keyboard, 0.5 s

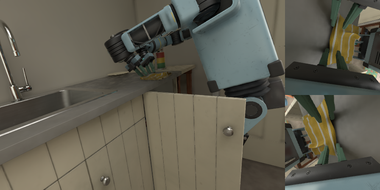R 51 128 1026, 29 85 -45, -69 51 51, 24. L -5 129 951, 58 81 0, 69 -50 -52, 24. Base. Camera 1064, -3 26 96, 99 12 0

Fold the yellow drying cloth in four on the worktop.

R> a20 r1 w17 i1 j1 L> a21 r1 w16 i1 j1
